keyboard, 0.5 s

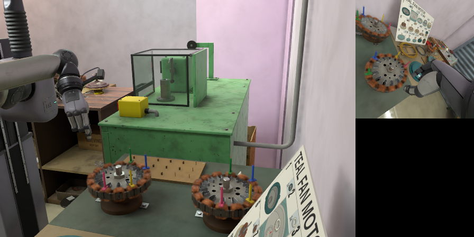R -236 268 731, 17 98 4, 26 0 -97, 15, tips 12 20 105, 13 59 105, 5 37 62, -8 34 55. Base. Camera 449, -1 31 95, 100 3 0

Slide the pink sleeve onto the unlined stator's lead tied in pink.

esc
